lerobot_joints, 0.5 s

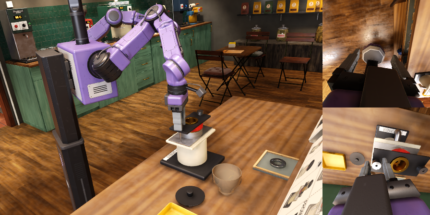R joints 127 1 -81 125 83 -74 134, 195 -566 206, 0 0 -100, 77 64 0, 37. L joints 130 -7 29 64 5 -82 55, 586 35 254, 0 0 -100, 0 -100 0, 94. Torso joints 772. Base. Camera -288 -1295 633, 46 81 -38, 85 -52 -8
{"right_j1.pos": 126.5, "right_j2.pos": 1.4, "right_j3.pos": -80.6, "right_j4.pos": 124.7, "right_j5.pos": 83.5, "right_j6.pos": -74.2, "right_j7.pos": 134.4, "right_grip.pos": 40, "left_j1.pos": 130.3, "left_j2.pos": -7.3, "left_j3.pos": 28.9, "left_j4.pos": 63.7, "left_j5.pos": 5.2, "left_j6.pos": -82.4, "left_j7.pos": 54.9, "left_grip.pos": 100, "t1.pos": 772.5, "forward.pos": 0.0, "left.pos": 0.0, "turn_left.pos": 0.0}

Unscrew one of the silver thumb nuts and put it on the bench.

{"right_j1.pos": 126.3, "right_j2.pos": 1.2, "right_j3.pos": -80.6, "right_j4.pos": 124.9, "right_j5.pos": 83.8, "right_j6.pos": -74.1, "right_j7.pos": 140.1, "right_grip.pos": 0, "left_j1.pos": 130.3, "left_j2.pos": -7.3, "left_j3.pos": 28.9, "left_j4.pos": 63.6, "left_j5.pos": 5.3, "left_j6.pos": -82.4, "left_j7.pos": 54.9, "left_grip.pos": 100, "t1.pos": 772.3, "forward.pos": 0.0, "left.pos": 0.0, "turn_left.pos": 0.0}
